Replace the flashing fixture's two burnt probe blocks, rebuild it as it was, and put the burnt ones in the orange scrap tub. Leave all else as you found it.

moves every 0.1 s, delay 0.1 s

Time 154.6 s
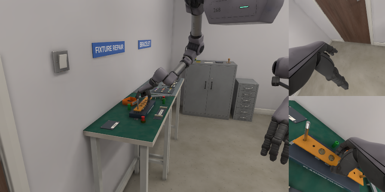C518 R499605548499600500404499529038t515521624i523574626m505574625r488543556l472540551e585516577 L587567362500600500579500562096t515512623i526395624m505394625r484394622l460398603e670526426

hold
Rt502514497i499492498m500493498
Rt500499500i500499500m500499500
Ri500501500m500501500
hold
Rt500501500i500501500m500501500
R500500500t500499500i500501500m500501500
Rt500495500i500505500m500505500
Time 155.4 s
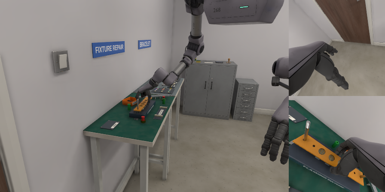C518 R499605548499600500404499529043t515518624i523576626m505576625r488543556l472540551e585516576 L587567362500600500579500562096t515512623i526395624m505394625r484394622l460398603e670526426

Rt500491500i501508500m500509500r500498504l500499504
Rt500493500i501506500m500507500r500499505
Rt500497500i500502500m500502500r500499505l500499504
Rr500499505l500499504
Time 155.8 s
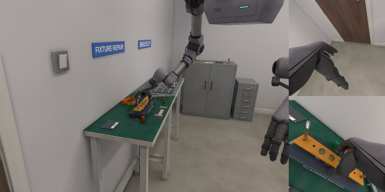C518 R499605548499600500404499529058t515511624i524583626m505584625r488542560l473539554e585516576 L587567362500600500579500562096t515512623i526395624m505394625r484394622l460398603e670526426

Rr500499504l500499504
Rr500499504
Rl500499502
hold
R500499500
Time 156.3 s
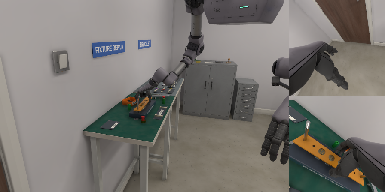C518 R499605548499600500404499529056t515511624i524582626m505583625r489541566l473538559e585516576 L587567362500600500579500562096t515512623i526395624m505394625r484394622l460398603e670526426

R500496499
R500492499
R500483494501499500500
R500473487501497500500
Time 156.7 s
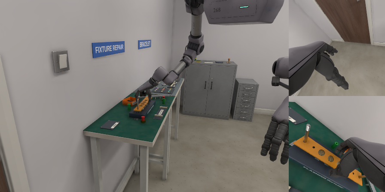C518 R499602548499600500404499529056t515511624i524582626m505583625r489541566l473537559e585516577 L587567362500600500579500562096t515512623i526395624m505394625r484394622l460398603e670526426

R501467476500495501500
R501464466500493501500
R501465457500491501500
R500471453500490502500
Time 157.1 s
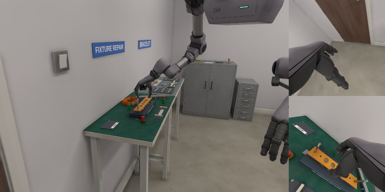C518 R499589538498600501403498522056t515511624i524582626m505583625r489541566l473537559e588515576 L587567362500600500579500562096t515512623i526395624m505394625r484394622l460398603e670526426

R500480452500490502500
R500491452500490501500
R500503454500490501500
R500515458499491502500
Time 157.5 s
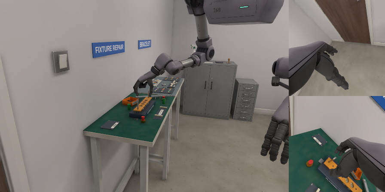C518 R499580517495600501400495507056t515511624i524582626m505583625r489541566l473537559e595524557 L587567362500600500579500562096t515512623i526395624m505394625r484394622l460398603e670526426

R500524466499492502500
R500531476500494501500
R500534487
R501533495499499500500
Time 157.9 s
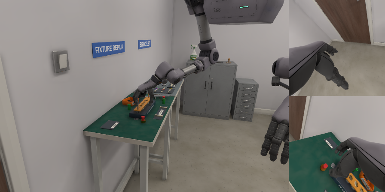C518 R499592501493600500400493495056t515511624i524582626m505583625r489541566l473537559e597528542 L587567362500600500579500562096t515512623i526395624m505394625r484394622l460398603e670526426

R500528499
R500518501
R500510501
hold
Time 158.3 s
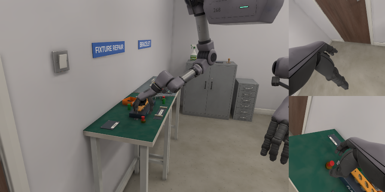C518 R499602501493600500400493494056t515511624i524582626m505583625r489541566l473537559e593529541 L587567362500600500579500562096t515512623i526395624m505394625r484394622l460398603e670526426

R500501500
hold
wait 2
R500503500500503500500t500504500i500497500m500497500
R500505500500507500500t500507500i499493500m500493500
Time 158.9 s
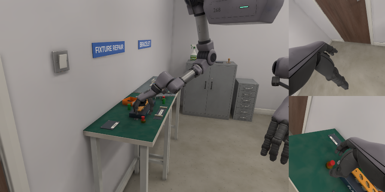C518 R499603501493600499400493494056t515511624i524582626m505583625r489541566l473537559e593529541 L587567362500600500579500562096t515512623i526395624m505394625r484394622l460398603e670526426

R499508499500511500500t500510500i499491500m500490500
R499509499500514500500t500511500i499490500m500489500
R499510500501515500500t500506499i500497499m500498499
R499510500501515500500t500498500i500498500m500500501
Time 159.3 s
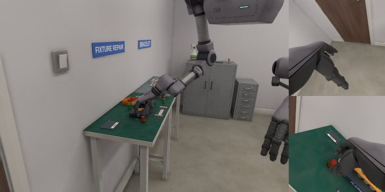C518 R499606500493600500401493510037t515521624i523573626m505573625r489541566l473537559e592530537 L587567362500600500579500562096t515512623i526395624m505394625r484394622l460398603e670526426

R499509499500512500500t500499500i500498500m500498500
R500507500500508500500i500499500m500500501
R500505501t501513498i500494499m500495498r500500499l500500499
R500501500500501500500t500501500i500499500m500499500r500499500l500501500
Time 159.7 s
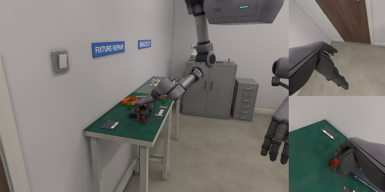C518 R499610500493600502404493528034t515521624i523570625m505571625r489541566l473537559e589531533 L587567362500600500579500562096t515512623i526395624m505394625r484394622l460398603e670526426

R500500500t500499500
Rt500507498i500496499m500495499r500500499l500500499
Rt500499500i500501500m500499500r500500501l500499500
Rt500505499i500497499m500497499r500501500
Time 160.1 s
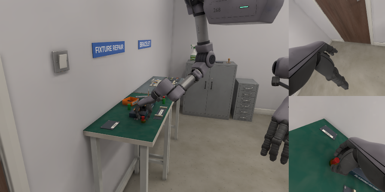C518 R499610500493600502405493529027t515526624i522568625m505569625r489540566l473538559e589532532 L587567362500600500579500562096t515512623i526395624m505394625r484394622l460398603e670526426

Rt500497502i500499501m500499501r500500501l500500501
Rt500501502i500497501m500497501
Rt500501501i500497501m500497501
Rt500505500i499495500m500495500
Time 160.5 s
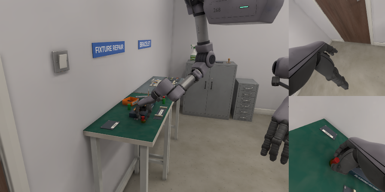C518 R499610501493600502404493529023t515527624i522566625m505566625r489540566l473537559e589532532 L587567362500600500579500562096t515512623i526395624m505394625r484394622l460398603e670526426

Rt500506500i499494500m500495500
Ri499494500m500495500
Rt500505500i499494500m500495500
Rt500501500i500497500m500495500
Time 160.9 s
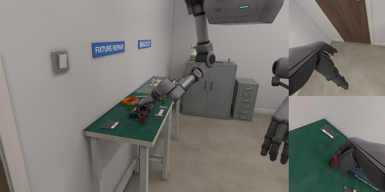C518 R499610501493600502404493529012t515533625i522560626m505560625r489540566l473537560e589532532 L587567362500600500579500562096t515512623i526395624m505394625r484394622l460398603e670526426

Rt501511497i500494498m500496498r500500499l500500499
Rt502522491i499489495m500492495r500500497l500500497
Rt503530487i499486494m500489493
Ri499486494m500488494r500500497
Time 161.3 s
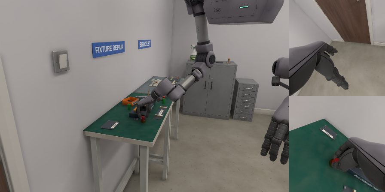C518 R499610501493600502404493529008t515534625i521557626m505558625r489540565l473538558e589532532 L587567362500600500579500562096t515512623i526395624m505394625r484394622l460398603e670526426

R500498500i499485494m500487493r500500497l500500498
R500495500l500500498
R500492500r500500497l500500498
R500491500l500500498
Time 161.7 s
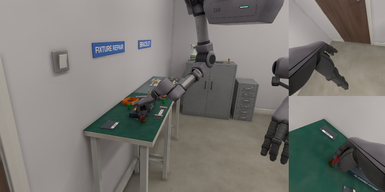C518 R499609501493600502404493529007t515536624i521557625m505558625r489540561l473538555e589531532 L587567362500600500579500562096t515512623i526395624m505394625r484394622l460398603e670526426

R500486500r500501497l500501498
R500479500
R499471502
R498465507500498500500r500501498l500501498
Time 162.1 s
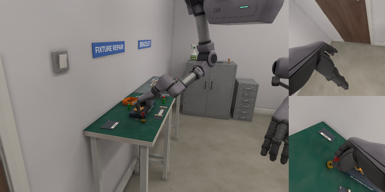C518 R499603501493600502404493529007t515536624i521557625m505558625r488541558l473538553e592531533 L587567362500600500579500562096t515512623i526395624m505394625r484394622l460398603e670526426

R496462517500495500500
R494461528501493500500
R492465537501491500500
R491474542500489500500
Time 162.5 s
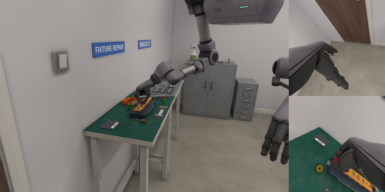C518 R497586508493600502403493522007t515536624i521557625m505558625r488542556l472539551e595529541 L587567362500600500579500562096t515512623i526395624m505394625r484394622l460398603e671526426

R491483541500488500500
R493496533500491500500
R495509522500494500500
R498521511500497500500
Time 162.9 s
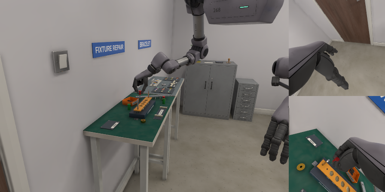C518 R494579525493600501400493507007t515536624i521557625m505558625r488542556l472539551e588520569 L587567362500600500579500562096t515512623i526395624m505394625r484394622l460398603e671526426

R500528504
R500533501
R500528500
R500520499
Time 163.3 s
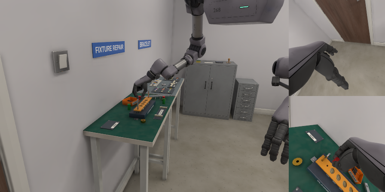C518 R493590528493600501400493504007t515536624i521557625m505558625r488542556l472539551e586520570 L587567362500600500579500562096t515512623i526395624m505394625r484394622l460398603e670526426

R500511499
R500504500
hold
hold
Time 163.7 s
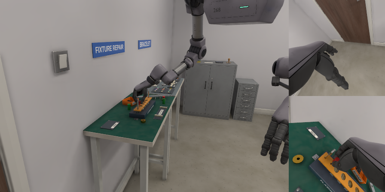C518 R493596528493600500400493504007t515536624i521557625m505558625r488542556l472539551e586522567 L587567362500600500579500562096t515512623i526395624m505394625r484394622l460398603e670526426

hold
R500500500500499500500
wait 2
R500501500
R499503499
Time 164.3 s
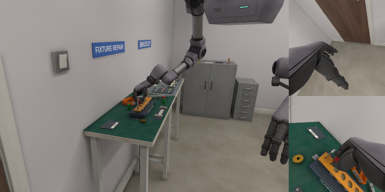C518 R493596528493600500400493503007t515536624i521557625m505558625r488542556l472539551e586522567 L587567362500600500579500562096t515512623i526395624m505394625r484394622l460398603e670526426

R499505499
R500505500
R500505500
R500505500
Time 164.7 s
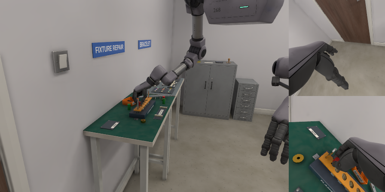C518 R493598527493600500400493503007t515536624i521557625m505558625r488542556l472539551e586522567 L587567362500600500579500562096t515512623i526395624m505394625r484394622l460398603e670526426

R500505500
R499505500
hold
hold
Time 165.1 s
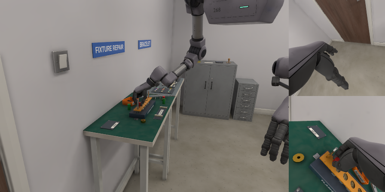C518 R493599527493600500400493503006t515536624i521556625m505558625r488542556l472539551e585523566 L587567362500600500579500562096t515512623i526395624m505394625r484394622l460398603e670526426

hold
R501505501t506535482i498481491m500482491r500501500l500501500
R501506501t506538480i498480490m500481490
R501508500i498479490
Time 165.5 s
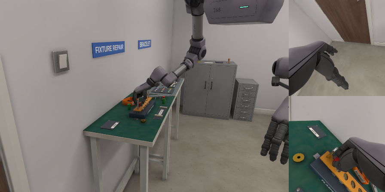C518 R493600527493600500400493503006t515536624i521556625m505558625r488542556l472540551e586523566 L587567362500600500579500562096t515512623i526395624m505394625r484394622l460398603e670526426

R501508500
R502510500
R502512500
R503512501t505538479
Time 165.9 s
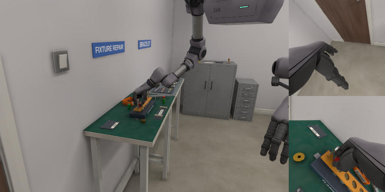C518 R493601527493600500400493503005t515536624i521556625m505558624r488543556l472540551e586523565 L587567362500600500579500562096t515512623i526395624m505394625r484394622l460398603e670526426

R503513501500501499500
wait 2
R502508501t505537480i499482491m500482491
R502506501t505534483i499483492m500484492
R501503500t504532484i499484493m500485493
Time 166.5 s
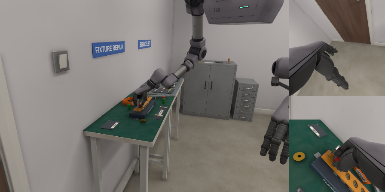C518 R493602527493600500400493503005t515536624i521555625m505558624r488543556l472540551e586524564 L587568362500600500579500562096t515512623i526395624m505394625r484394622l460398603e670526426

R500500500t504531485i499485493
R500499500t504530487i499485494m500486494
R499498500t504529487
Rt503528487i499485494
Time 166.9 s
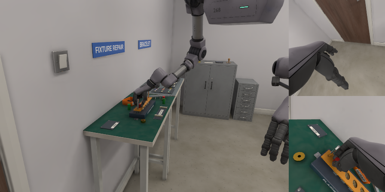C518 R493601527493600501400493504006t515536624i521556625m505558625r488543556l472540551e585524565 L587567362500600500579500562096t515512623i526395624m505394625r484394622l460398603e670526426

R499498500m500486493
Rt503528488i499486494
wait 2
Rt501514495i499493497m500493497
Rt500501500i500500501m500499500
Rt500500499i500501500m500501500
Rt500500499
Rt500501499i500501499m500501499
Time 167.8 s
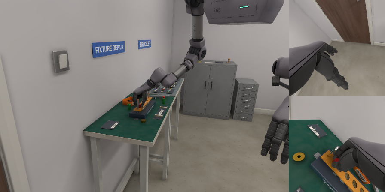C518 R493601527493600500400493504010t515533625i521557626m505559626r488543556l472540551e585523565 L587567362500600500579500562096t515512623i526395624m505394625r484394622l460398603e670526426

Rt500500499m500501500
Rt500497500i501505500m500505500
Rt500493500i501510500m500509500r500498504l500499504
Rt500489500i501512500m500511500r500499505
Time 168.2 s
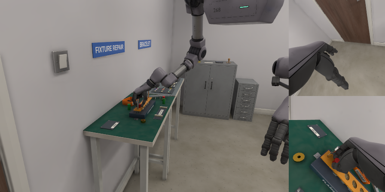C518 R493601527493600500400493504016t515531624i522561625m505563625r488543556l472540551e585523565 L587567362500600500579500562096t515512623i526395624m505394625r484394622l460398603e670526426

Rt500492500i501508500m500507500r500499505l500499504
Rt500497500m500502500r500499506l500499504
Rl500499504
R500497500r500499504l500499503
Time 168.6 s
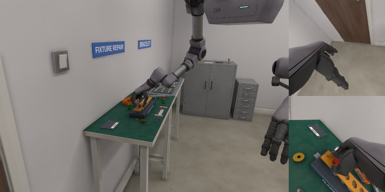C518 R493601527493600500400493504033t515523624i523570625m505571625r489541563l473538557e585523565 L587567362500600500579500562096t515512623i526395624m505394625r484394622l460398603e670526426

R500491500
R499486501
R498483503500501500500
R493485508500503500500
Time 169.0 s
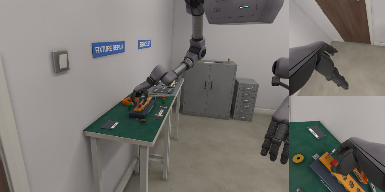C518 R493596527493600500400493504032t515523624i523570625m505571625r489540566l473538559e586522567 L587567362500600500579500562096t515512623i526395624m505394625r484394622l460398603e670526426

R487493516500505500500
R480500525500508500500
R474503533500511499500
R472509535500512499500
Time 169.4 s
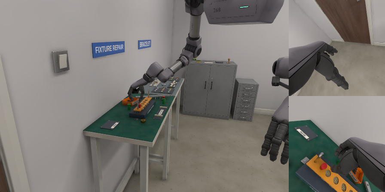C518 R487594534494600501401494511032t515523624i523570625m505571625r489540566l473538559e580520573 L587567362500600500579500562096t515512623i526395624m505394625r484394622l460398603e671526426

R473518533500511500500
R481521524501508500500
R488517516501505500500
R493510509500503500500
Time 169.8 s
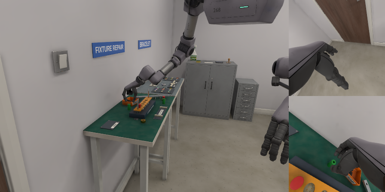C518 R476601549495600502404495528032t515523624i523570625m505571625r489540566l473538559e569519576 L587567362500600500579500562096t515512623i526395624m505394625r484394622l460398603e671526426

R497504504
hold
hold
hold
hold
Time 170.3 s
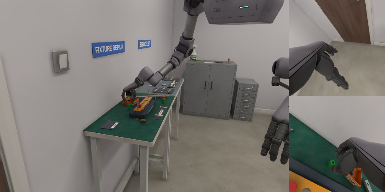C518 R475603550495600502405495529032t515523624i523570625m505571625r489540566l473538559e567520575 L587567362500600500579500562096t515512623i526395624m505394625r484394622l460398603e670526426

R500504499
R500508499
R500513499
R500516500
